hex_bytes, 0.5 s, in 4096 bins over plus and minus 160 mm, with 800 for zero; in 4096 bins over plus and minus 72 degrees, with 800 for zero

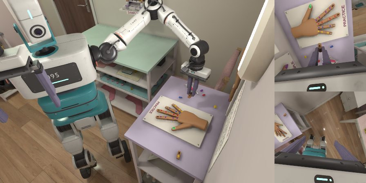R -321 317 290, 0 100 0, -95 0 -33, 128. L 236 627 625, 1 100 0, -75 1 66, 16. Base. Camera 739, -6 69 72, 100 9 0

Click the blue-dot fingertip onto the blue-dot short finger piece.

800800800800800800000BA9B418AB804801E23FFF800800800
